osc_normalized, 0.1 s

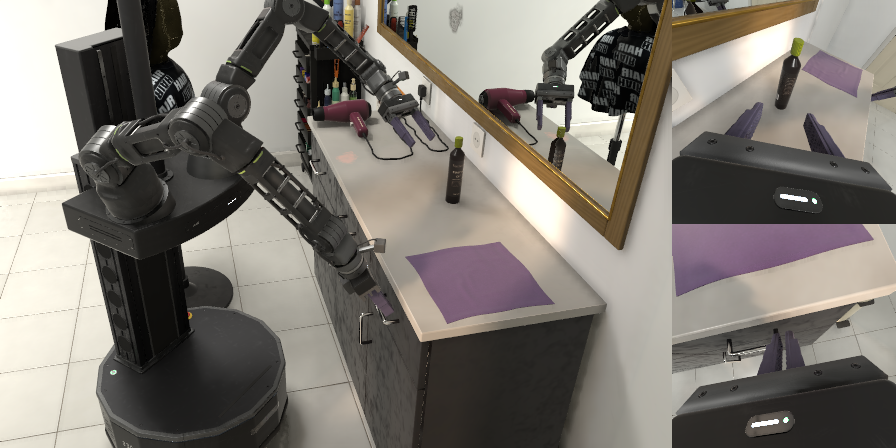R 671 7 758, 38 37 -85, 71 -71 1, 8. L 494 538 943, 79 -30 -53, -35 -94 1, 69. Camera 1184 -1046 1692, -45 73 -52, 85 53 0

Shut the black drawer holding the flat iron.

[-0.077, -0.073, 0.054, 0.006, 0.000, -0.002, 0.20, 0.000, 0.000, 0.000, 0.000, 0.000, 0.000, -0.25]
